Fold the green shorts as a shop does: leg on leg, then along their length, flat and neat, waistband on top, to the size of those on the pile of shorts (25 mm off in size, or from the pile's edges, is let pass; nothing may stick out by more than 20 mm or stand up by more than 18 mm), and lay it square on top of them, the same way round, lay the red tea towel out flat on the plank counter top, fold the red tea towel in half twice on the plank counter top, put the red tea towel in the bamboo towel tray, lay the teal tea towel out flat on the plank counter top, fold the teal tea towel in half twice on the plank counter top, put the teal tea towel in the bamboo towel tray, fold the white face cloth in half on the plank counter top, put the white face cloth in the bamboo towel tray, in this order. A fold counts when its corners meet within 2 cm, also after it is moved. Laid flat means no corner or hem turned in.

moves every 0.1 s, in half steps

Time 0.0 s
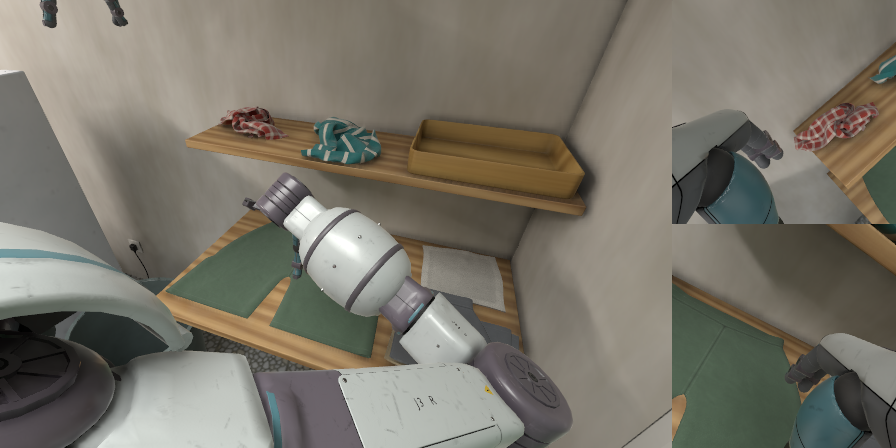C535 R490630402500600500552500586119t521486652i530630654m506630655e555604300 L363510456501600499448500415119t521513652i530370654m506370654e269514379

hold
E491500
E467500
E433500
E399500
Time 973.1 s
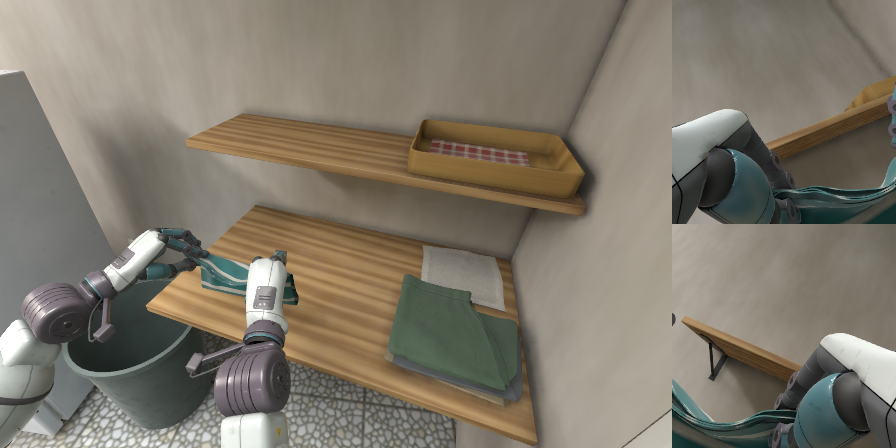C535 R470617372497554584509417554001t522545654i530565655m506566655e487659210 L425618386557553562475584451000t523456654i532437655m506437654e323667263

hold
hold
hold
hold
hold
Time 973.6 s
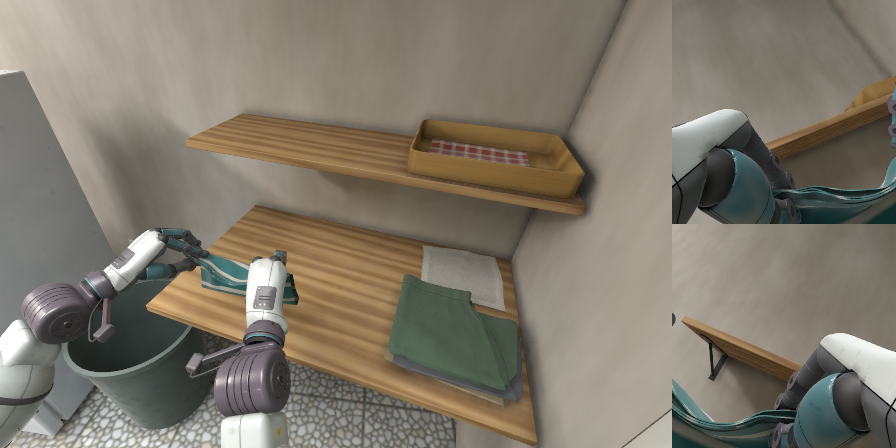C535 R470617372497554584509417554001t522545654i530565655m506566655e487659210 L425618386557553562475584451000t523456654i532437655m506437654e323667263

hold
Le483496512
Le460490526
Le447486537
R500500500 L500500500e444482540
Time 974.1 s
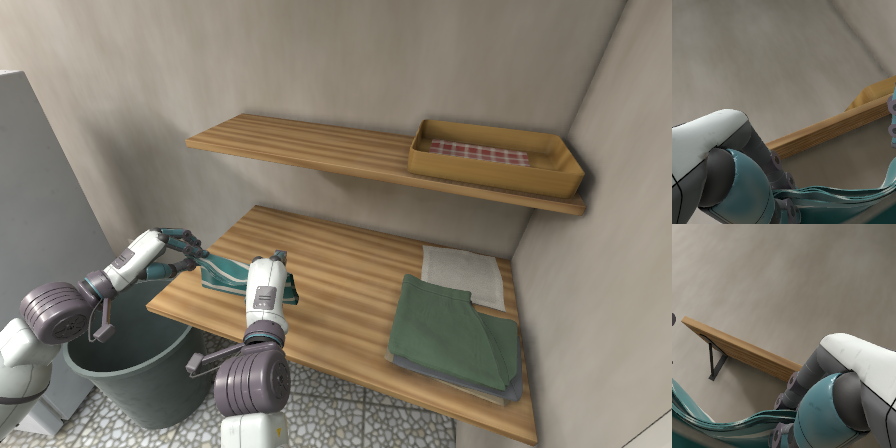C535 R470617372497554584509417554001t522545654i530565655m506566655e487659210 L425618386557553562475584451000t523456654i532437655m506437654e317665267

Le446480540
Le449478541
L502500499e454480537
L500500500e471486525
hold
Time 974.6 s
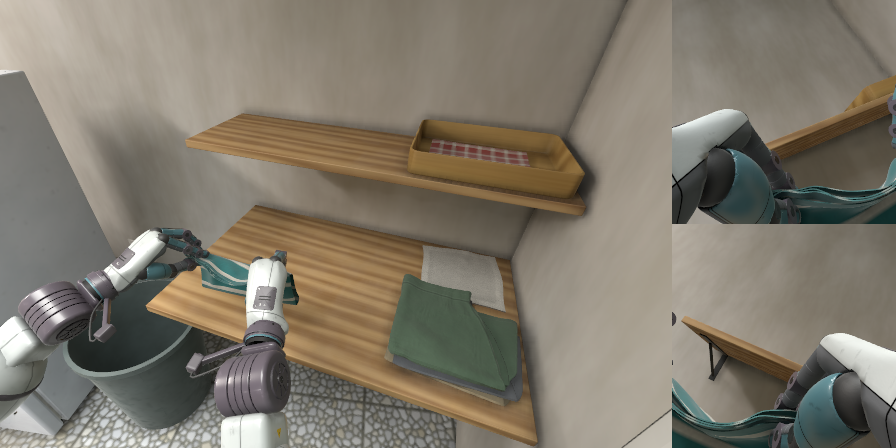C535 R470617372497554584509417554001t522545654i530565655m506566655e487659210 L426618386557554562475584451000t523456654i532437655m506437654e305661276

hold
hold
hold
R500498500 L500498500
R501488504498500501500 L503488501498500501500
R504476505496502499500 L505476502
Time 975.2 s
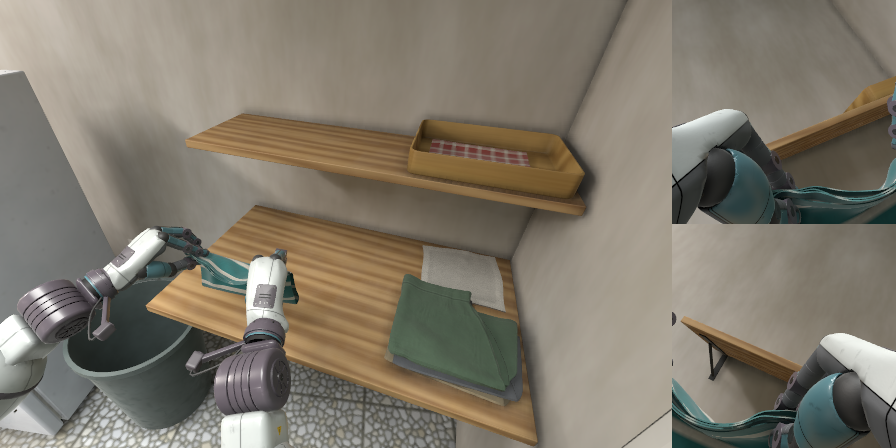C535 R470616372497555584509417555001t522545654i530565655m506566655e488659211 L426617386557554562475583451000t523456654i532437655m506437654e305660277

R509460507496502499500 L508462506496498499500
R512448511496502499500 L509452507494498500500
R513436514493504498500 L513436508494498502500
R514430516491504499500 L513430508492498503500
R514426516491504499500 L514428510492496501500
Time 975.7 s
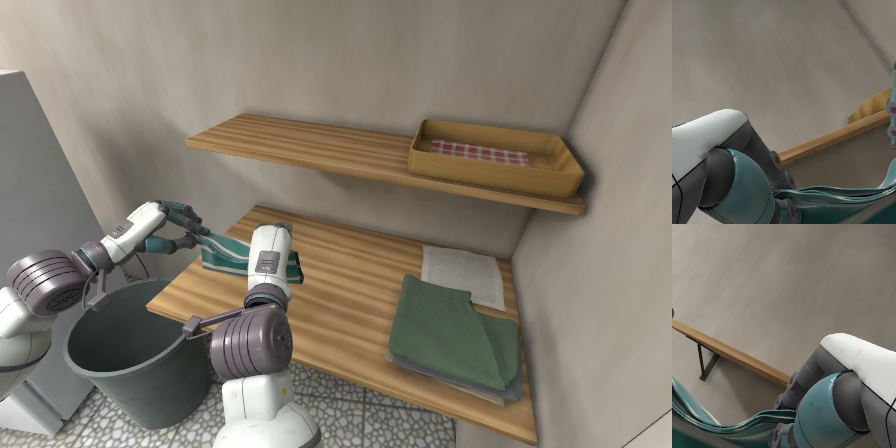C535 R473601375500560580511420560001t522545654i530565655m506566655e495656223 L429602388555558560475580446000t523456654i532437655m506437654e311659289

R515426514493504498500 L514426510492496501500e541484570
R515426514492506496500 L515426507494496502500e543480574
R513426514492506496500 L515424507494498502500
R514426516491504499500 L515426507492498501500
R514426516491504499500 L514426510492496501500
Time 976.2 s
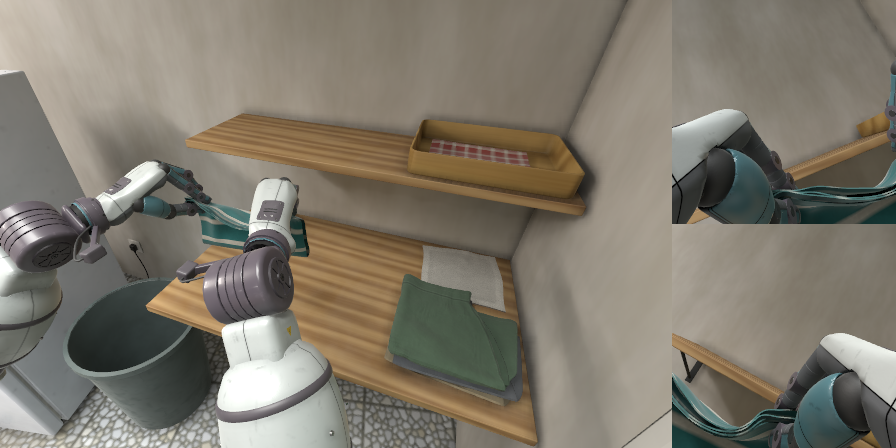C535 R477582379505565576512425565001t522545654i530565655m506566655e503648243 L433583390553562557476576440000t523456654i532437655m506437654e322654308

R516426516493504498500 L516428509494496502500
R515426514495502498500e537448570 L515428507494496502500
R515426514495500498500 L515426507494496502500
R518426515495502498500 L515426507496496499500
R518428515495502498500 L515428507496496499500e553452562
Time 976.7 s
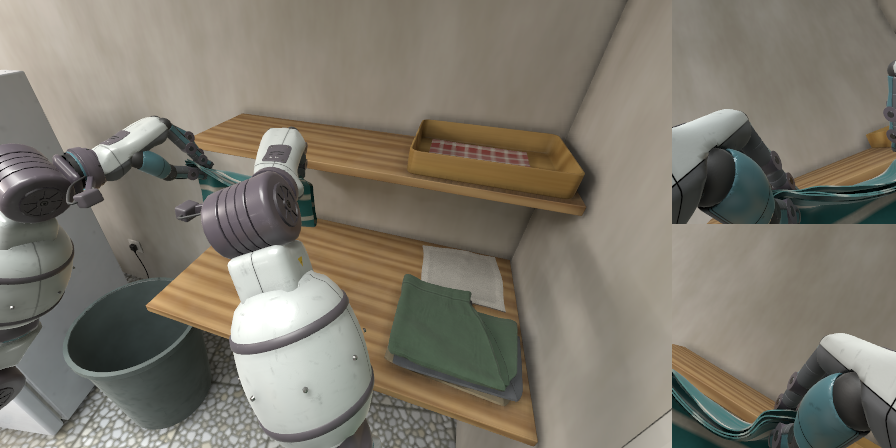C535 R482563383507569572512428568001t522545654i530565655m506566655e512635262 L437564392551565556477573436000t523456654i532437655m506437654e338644325

R516426516495500498500 L515428507496496499500
R515424514495500498500 L515426507496496501500e542438568
R517428513495502498500 L517428507494496502500e520424578
R517426513495502498500 L515426507e519420574
R516426516495500498500 L515426507496496499500e535428560
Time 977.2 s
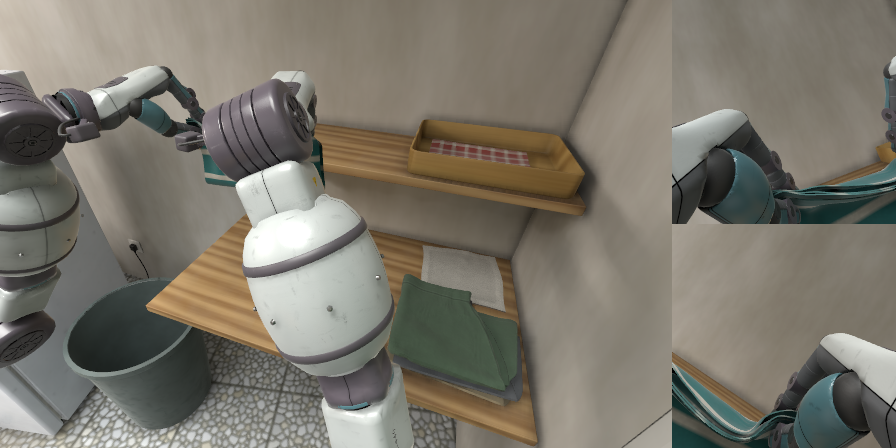C535 R486546386509572569511431571001t522545654i530565655m506566655e518619278 L441547394548568555478571433000t523456654i532437655m506437654e347627343

R516426516495500498500 L515428507494496500500e537428553
R518426515495502498500 L517426507e516412560
R515434512495502498500 L515432506496498501500e512418553
R510444511 L511444507496496499500e521436537
R508454510497500499500 L510452503e518448528
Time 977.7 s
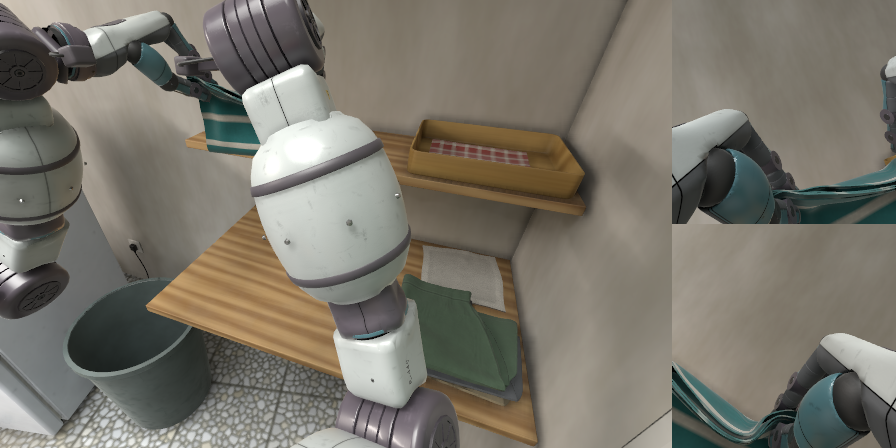C535 R490527390511575565510434574001t522545654i530565655m506566655e521603290 L445528395546570554481567429000t523456654i532437655m506437654e354608356

R510466505 L509466501498498501500e503458522
R505484502 L504484501e498476513
Le498490505
hold
hold
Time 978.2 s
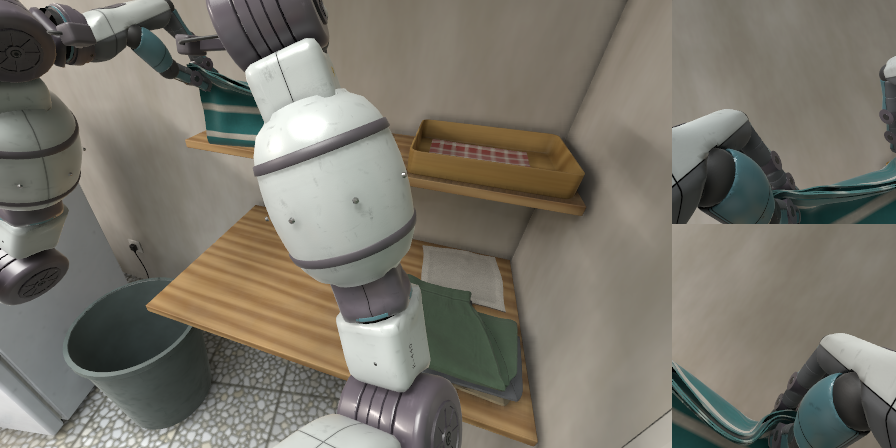C535 R491524390511575565510434575001t522545654i530565655m506566655e521599292 L445525396546571554481567428000t523456654i532437655m506437654e354602359

hold
hold
hold
hold
B502499499
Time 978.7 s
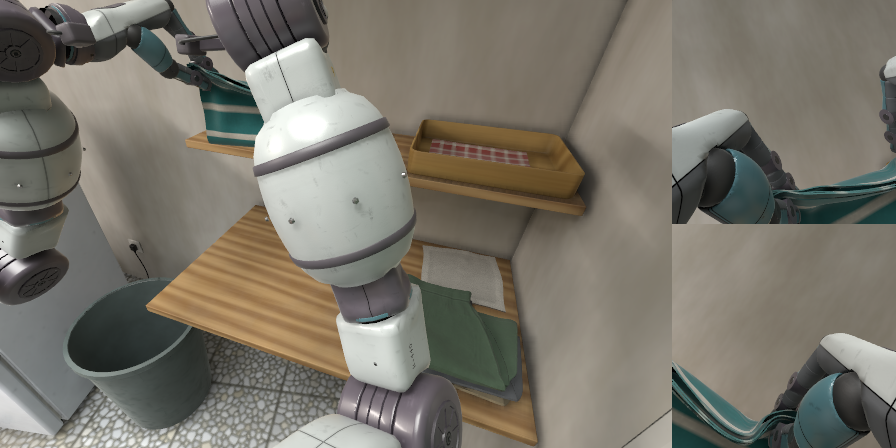C535 R491524390511575565510434575001t522545654i530565655m506566655e521599292 L445525396546571554481567428000t523456654i532437655m506437654e354602359

B511494493
B524487484
B537480475
L519510512498500501500 B545475470
B546474470
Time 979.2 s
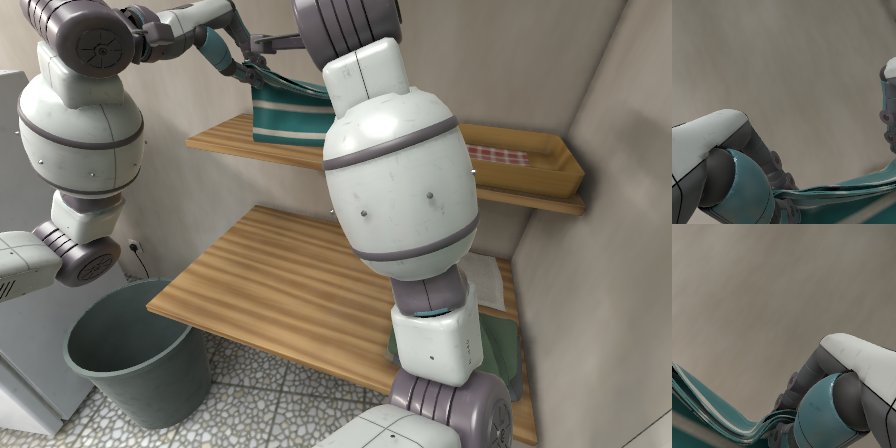C535 R511524393516575564515434574001t522545654i530565655m506566655e536599293 L467525401549571551477567430000t523456654i532437655m506437654e374603371

B540478474
B527485482
B511494492
B501499499
B499501500
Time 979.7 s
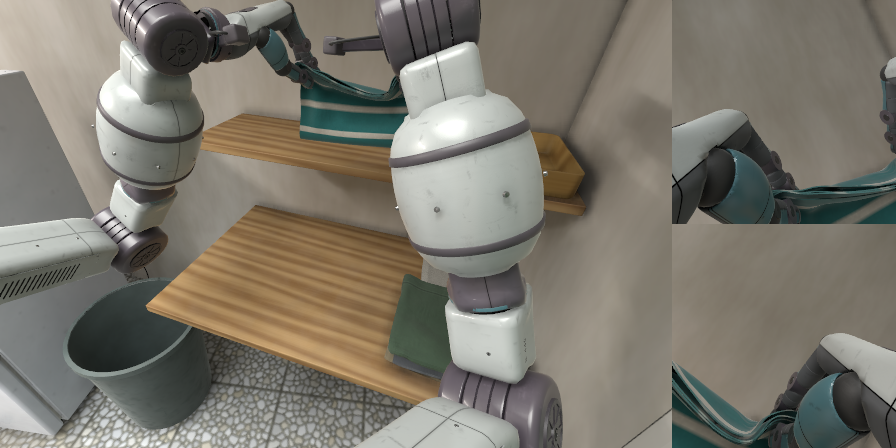C535 R532524395519575563519434573001t522545654i530565655m506566655e551599294 L488525406552571548473567431000t523456654i532437655m506437654e393602381

hold
B503499498
B505497497
B506497496
B506497496
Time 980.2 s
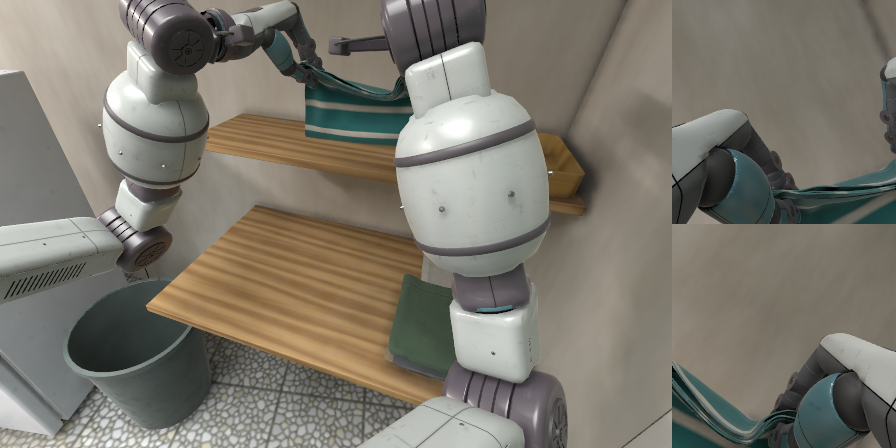C535 R535525396519575563520434573001t522545654i530565655m506566655e552599294 L491526407552571547472567431000t523456654i532437655m506437654e395603382

B506497496
B507496496
B507496496
B508496495
B508495494
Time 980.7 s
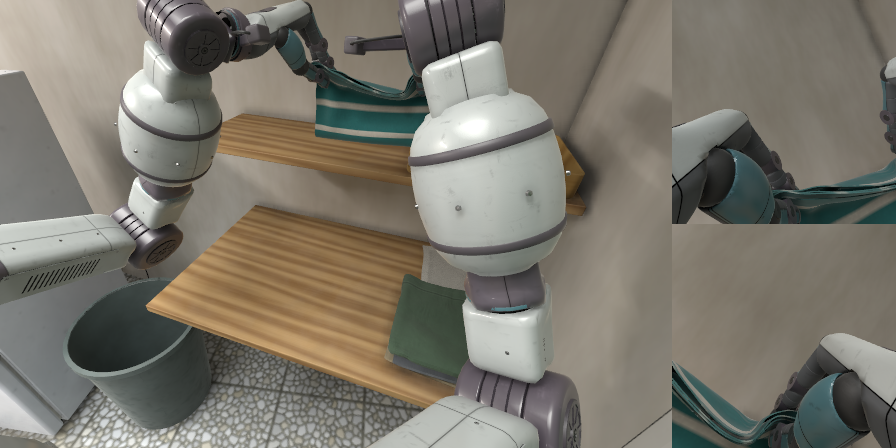C535 R541525396521575562521434572001t522545654i530565655m506566655e556599294 L497526408553571546471567431000t523456654i532437655m506437654e400603384

B509495494
B509495494
B510495494
B510495494
B510495493
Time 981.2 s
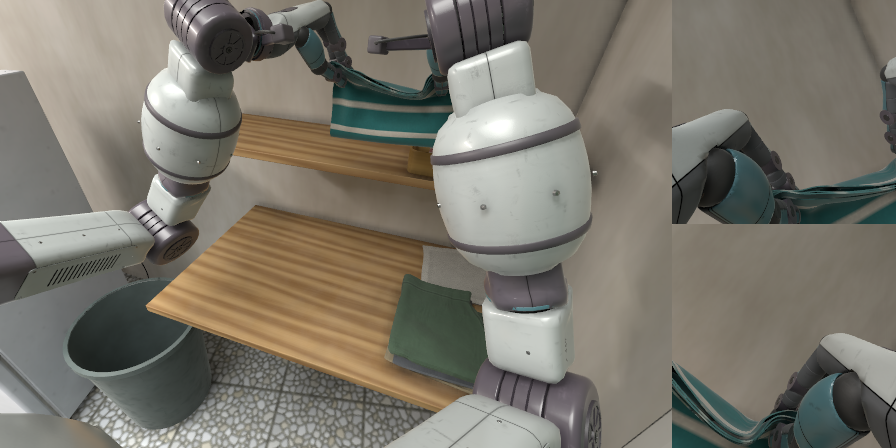C535 R548524396522575562522434572001t522545654i530565655m506566655e562599294 L505526409554571545469567432000t523456654i532437655m506437654e408603388

B510495493
B510495493
B510495494
B510495494
B509495494
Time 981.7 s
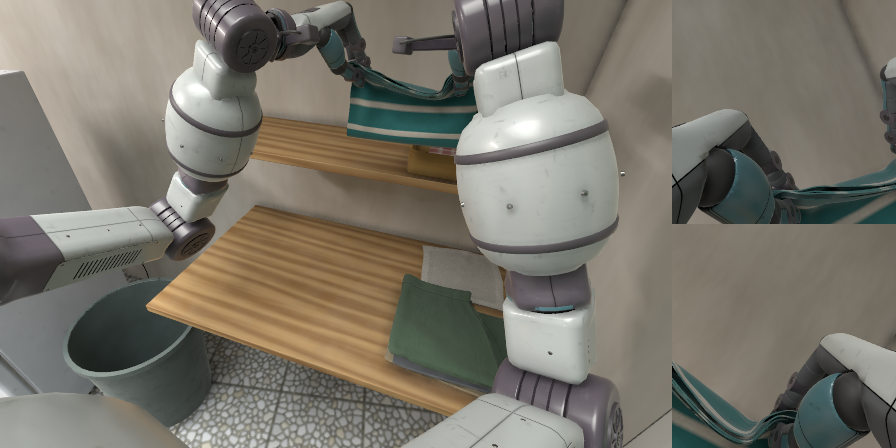C535 R557524396523575562524434571001t522545654i530565655m506566655e568599294 L513525410555571544468567433000t523456654i532437655m506437654e416603391

B509495494
B509495494
B509495494
B508496495
B507496495
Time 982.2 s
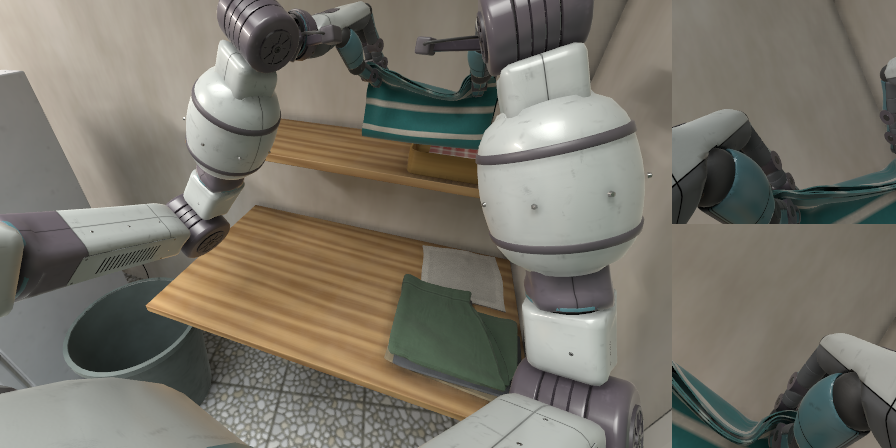C535 R564524396525575561526434571001t522545654i530565655m506566655e573599294 L521526411556571543466567434000t523456654i532437655m506437654e424603394

B506497496
B506497496
B505497497
B504497497
B504498497
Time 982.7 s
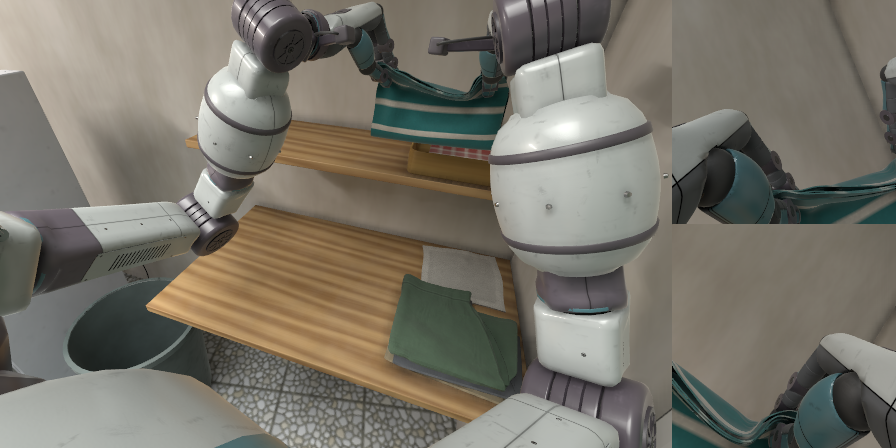C535 R569524396525575561526434571001t522545654i530565655m506566655e576599293 L526526411557571542466567434000t523456654i532437655m506437654e428603395

hold
B502499499
hold
hold
hold
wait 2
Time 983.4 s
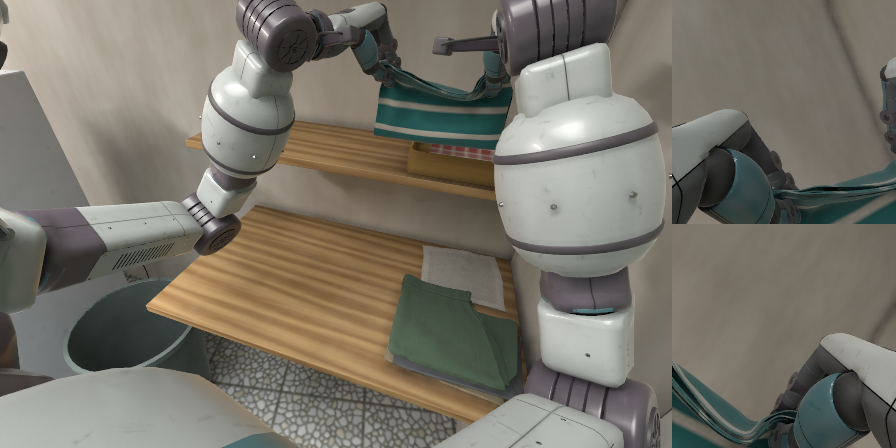C535 R570524396526575561527434570001t522545654i530565655m506566655e577599293 L527525411557571542465567434000t523456654i532437655m506437654e430603396

hold
hold
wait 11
E499499
E489484
E471458
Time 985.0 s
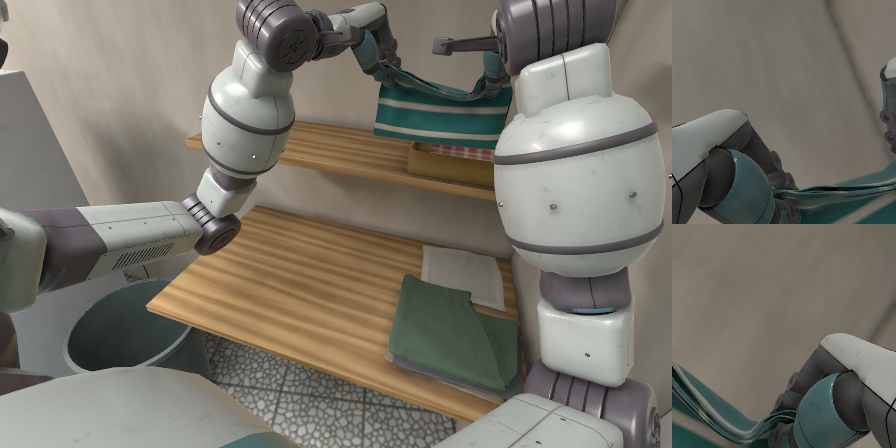C535 R570524396526575561527434570001t522545654i530565655m506566655e577599293 L527526411557571542465567434000t523456654i532437655m506437654e430603396

E452430
E443417
E451428
E469454
hold
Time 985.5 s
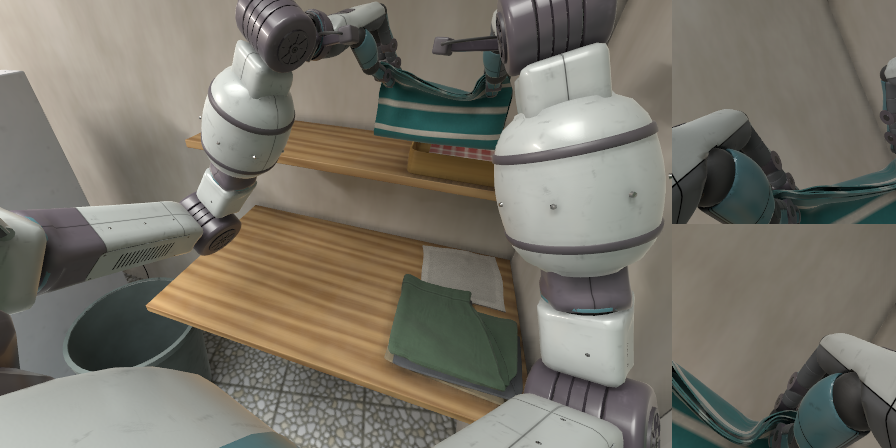C535 R570524396526575561527434570001t522545654i530565655m506566655e577599293 L527525411557571542465567434000t523456654i532437655m506437654e430603396

hold
hold
hold
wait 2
Re493506507
Re475518526
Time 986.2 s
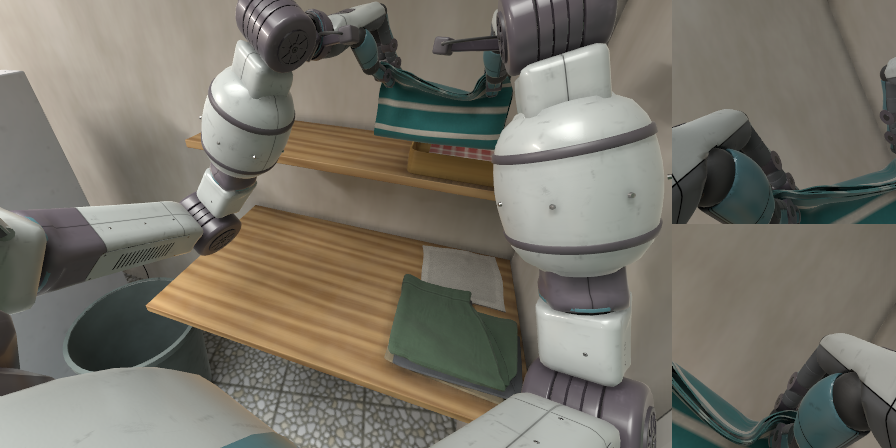C535 R570524396525575561527434570001t522545654i530565655m506566655e577599294 L527525411557571542465567434000t523456654i532437655m506437654e430603396

Re459526541
Re451528547
R499498501e448526550
Re445524550
Re444520549
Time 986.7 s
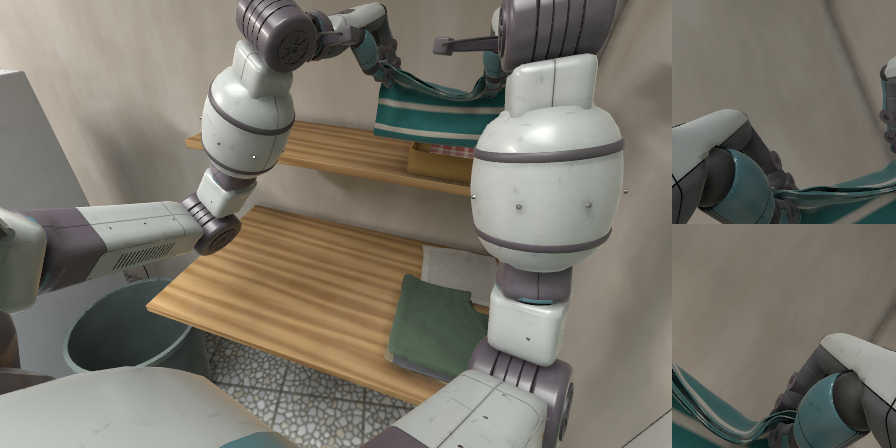C535 R570524396525575561527434570001t522545654i530565655m506566655e565606306 L527526411557571542465567434000t523456654i532437655m506437654e430603396

Re446516546
Re463510531
hold
hold
hold
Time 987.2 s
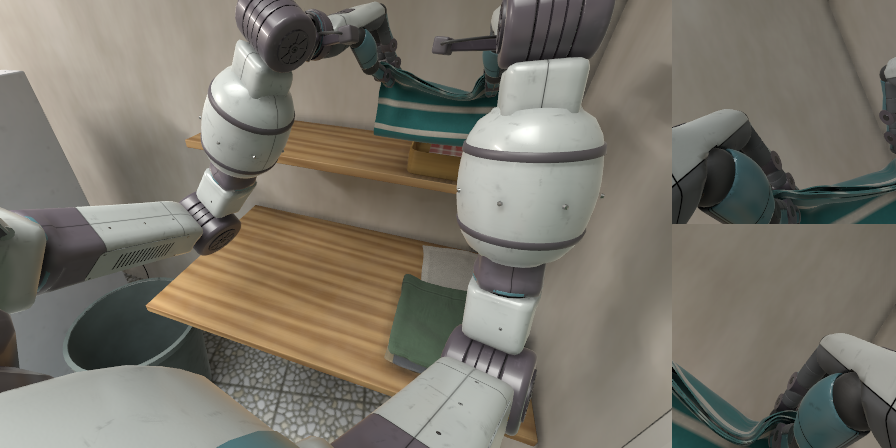C535 R570524396526575561527434570001t522545654i530565655m506566655e557609312 L527526411557571542465567434000t523456654i532437655m506437654e430602396

hold
hold
hold
hold
hold
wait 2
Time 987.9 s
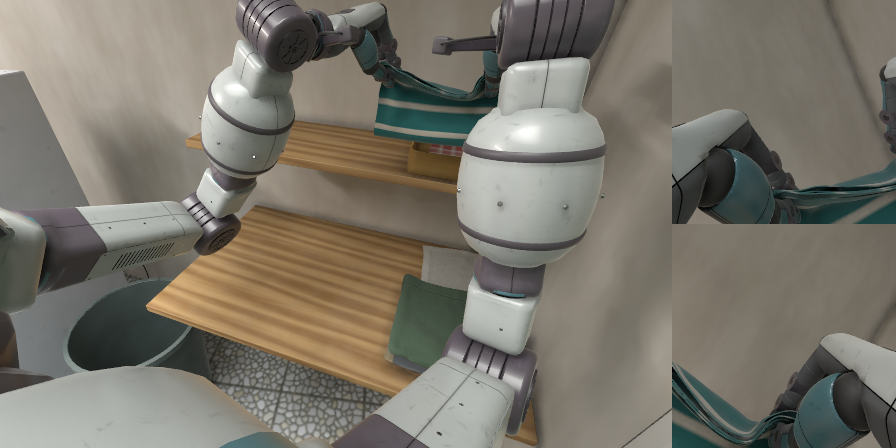C535 R570524396526575561527434570001t522545654i530565655m506566655e557609312 L527525411557571542465567434000t523456654i532437655m506437654e430603396

hold
R509498505 L507498507
R517496514499498501500 L517496514499500501500
R530494523497496503500 L529494522497500500500
R539494528497496503500 L536494528497500500500e502472515
R548494534497496506500 L542494537496500502500e490458526
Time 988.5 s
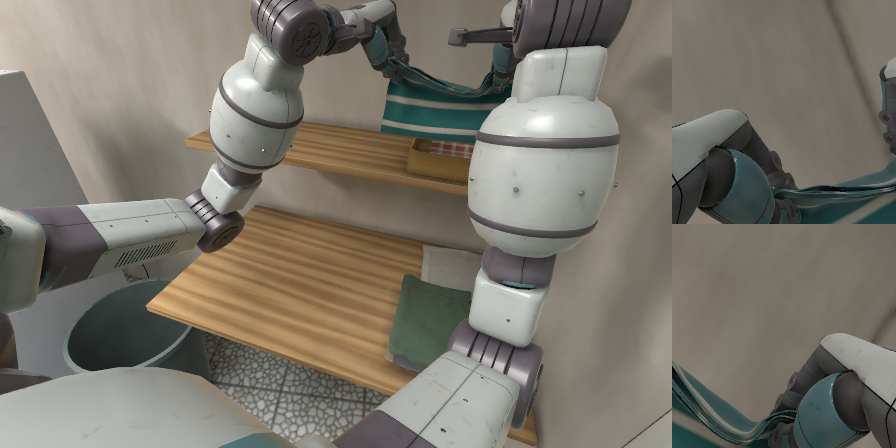C535 R575523400523577560526436572001t522545654i530565655m506566655e558606313 L532525415557572541465566433000t523456654i532437655m506437654e432600397

R551492539497496506500 L544490544496500502500e501458520
R550492544499494504500 L547488544494500500500e517470505
R552498544497494503500 L548496542494500500500e520476502
R552496544496494504500 L548494542496500502500e503460514
R550496544497496506500 L547496547497498500500e498456517
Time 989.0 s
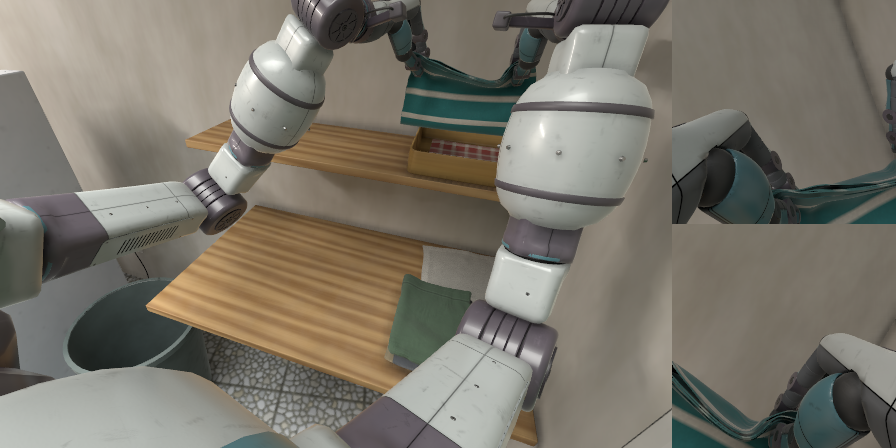C535 R588522411516580558526440576001t522545654i530565655m506566655e561598316 L544523426555575538464562430000t523456654i532437655m506437654e434590400

R547496544499496504500 L543494548496498499500e507464510
R547500547497496503500 L544500547494500500500
R548498548497496503500 L545496548e519470504
R548498548497498503500 L548498548496500502500e502456513
R548500551497498503500 L547500552494500500500e503454511
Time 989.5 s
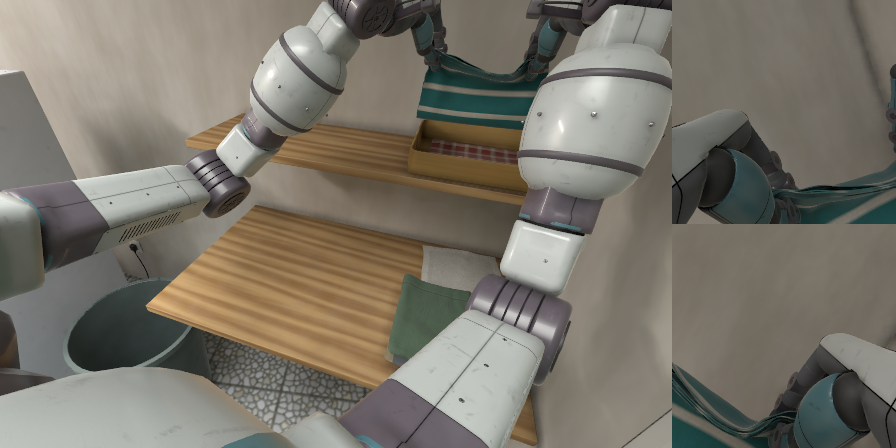C535 R599522422511582556525443578001t522544654i530565655m506566655e563588319 L555522437554577535464559428000t523456654i532437655m506438654e436580403

R549498554496500502500 L546500554e503450511
R549504554 L547504555494500500500e505450510
R550506555497502500500 L547504558e514456505
R547506555496500502500 L547504555496500502500
R543508554494500500500e517444499 L543508554496500502500
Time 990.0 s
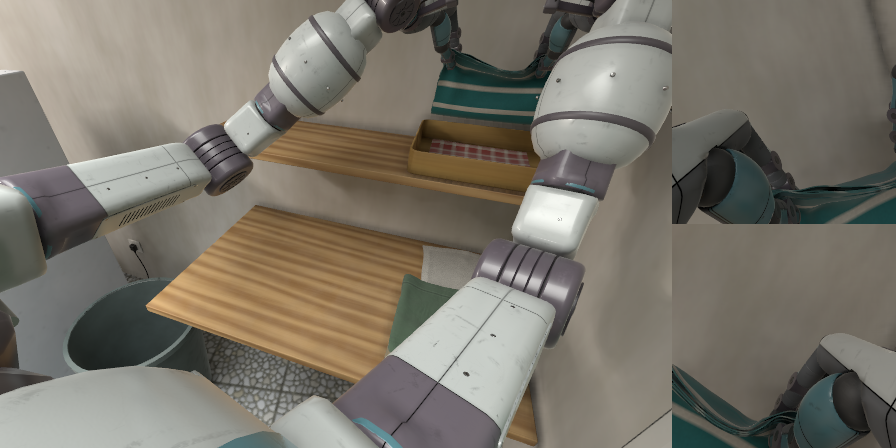C535 R613523437508585552526448581001t522544654i530565655m506566655e564575324 L569524452552579531463554424000t523456654i532437655m506438654e440568404

R536508547496502499500e517448497 L534506548496500499500
R528510540497502500500e506460503 L527512544496500499500
R517522538499500501500 L517522540497500500500
R513534536497500500500 L510534536496500502500
R511548529497500500500 L508548529
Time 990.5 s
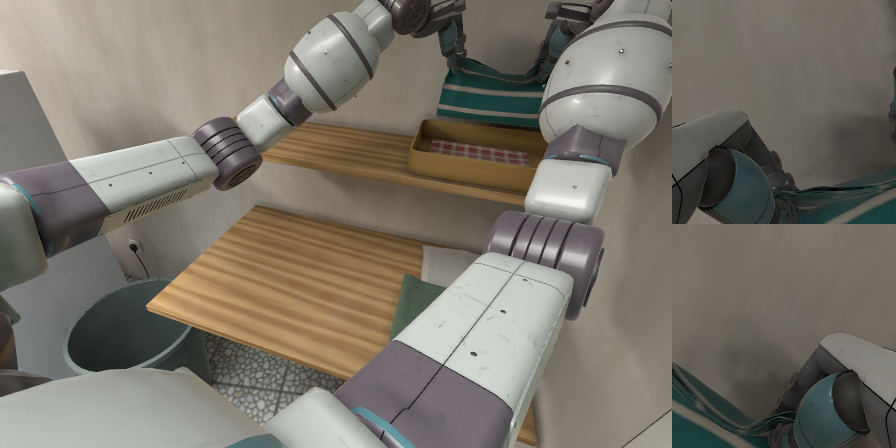C535 R620528447508587548526451583001t522544654i530565655m506566655e565565325 L575528463551581528462550422000t523456654i532437655m506438654e445565402

R509550522497502500500 L508552524497500500500
R506546514 L505546515
R503532508 L503532508
R500516503500500500500 L500516503500500500500
hold
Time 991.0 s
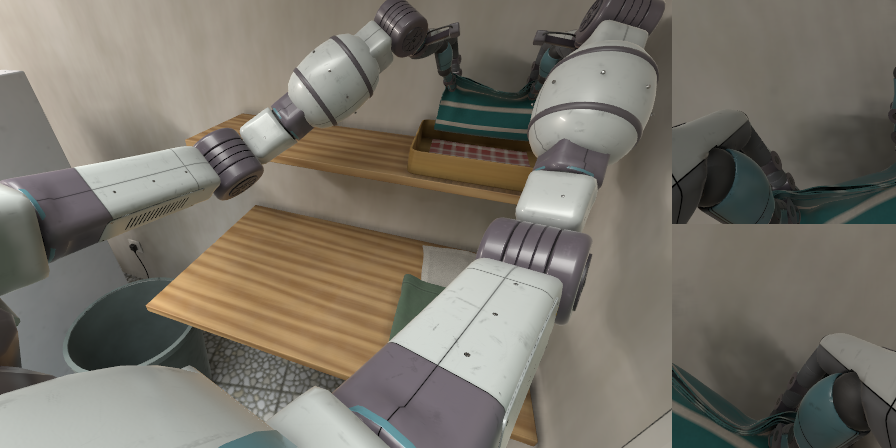C535 R621538451508588547527453584001t522544654i530565655m506566655e564568325 L577539467551582526462549421000t523456654i532437655m506438654e445570401

hold
hold
hold
hold
hold
hold
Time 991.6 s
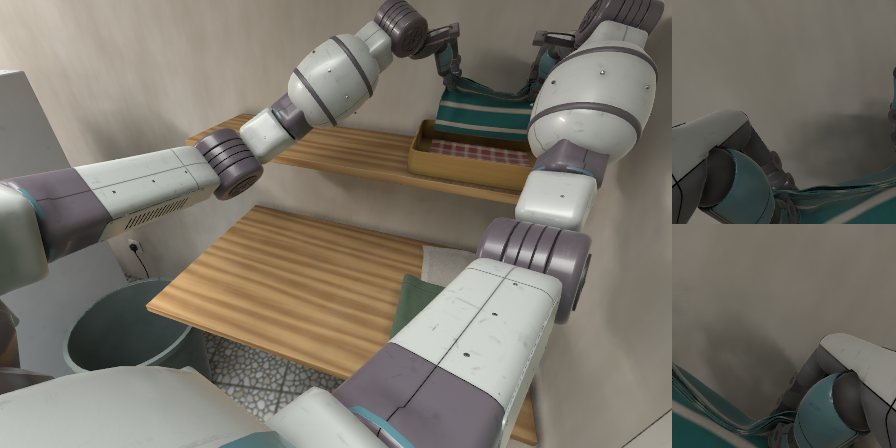C535 R621538451508588547527453584001t522544654i530565655m506566655e564568325 L576539467551582526462549421000t523456654i532437655m506438654e445570401

R500504500 L500504500
R500512500 L500512500
R501522501 L500522503
R501526501 L500526503
R501528501 L500530503
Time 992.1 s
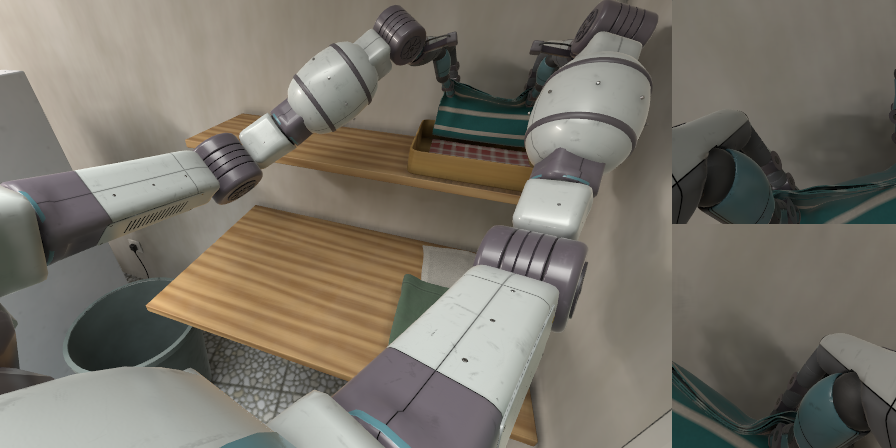C535 R621542451508588547527453584001t522544654i530565655m506566655e564571325 L576543467551582526462549421000t523456654i532437655m506438654e444572401

R501528499 L499530499499500501500e490514502
R498528490496500502500 L495528490496500502500e489514503
R492526482493500502500 L492524482494500500500e490516502
R491522478493500502500 L492524476493500502500
R491522475 L492522476494500503500
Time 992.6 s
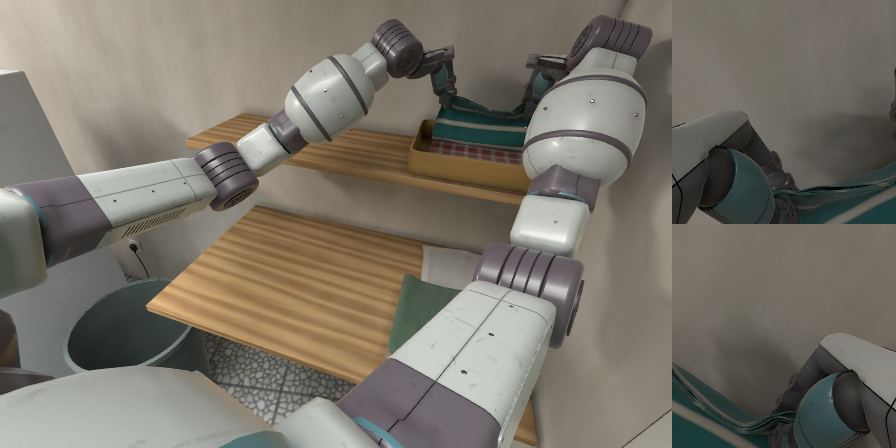C535 R620549448507590544528456585001t522544654i530565655m506566655e565577322 L575550463550583523462545420000t523456654i532437655m506438654e442577401

R492524476494500503500 L492522476494500503500
R493524475494500503500 L492524476
R492520476494500503500 L492522476496500502500
R492524476494500503500 L491524478494500503500
R494522478493498502500 L492520476493500502500
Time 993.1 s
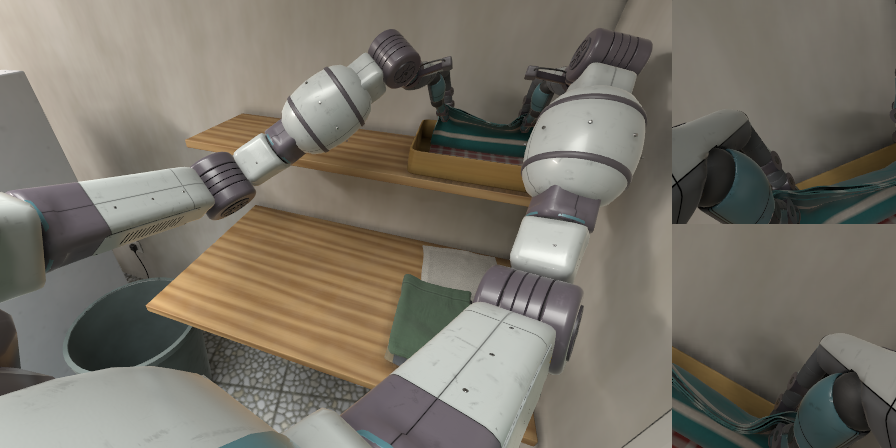C535 R618555441505591540529460587001t522544654i530565655m506566655e565584319 L573556457549585520461542418000t523456654i532437655m506438653e440582401

R494522478493498502500 L492522476493500502500
R492524479494500503500 L494526478494500503500
R492524479494500503500 L494524480494502503500
R492526479493500502500 L492524479492502503500
R492524479493500502500 L492526479492500503500
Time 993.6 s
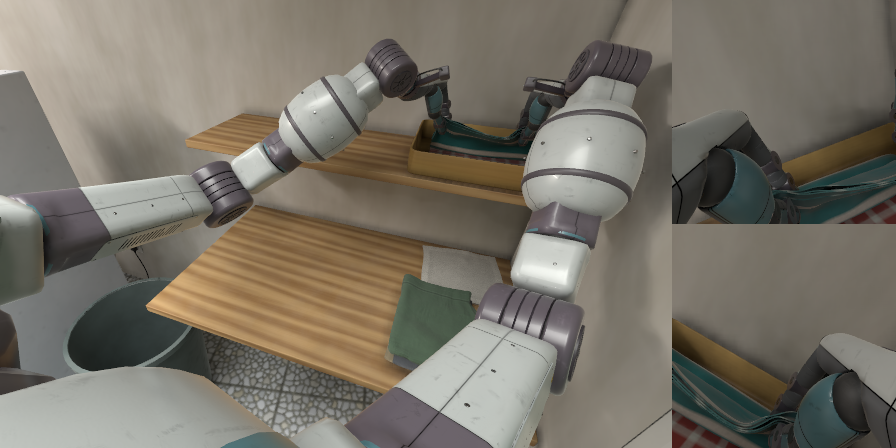C535 R616561435504594535529465589001t522544654i530565655m506566655e566590315 L571562451547587515460536416000t523456654i532437655m506438653e438587400

R492524479492500503500 L494524478494500503500
R494524478492500503500 L494524478494500503500
R494522480493500502500 L494522480493500502500
R495520485494500503500 L495520485493500502500e492508500
R495516487 L497516489494500503500
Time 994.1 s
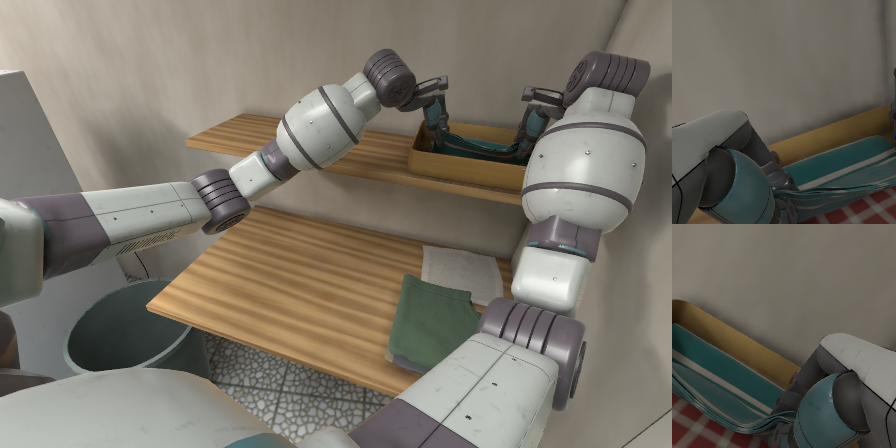C535 R614567430501595530530471591001t522544654i530565655m506566655e567594312 L569568446546588510460531414000t522456654i532437655m506438653e437591399

R497510492496500502500 L496510493
R498506496
L499502499
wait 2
R499502499 L500502497
R498504496 L498504496
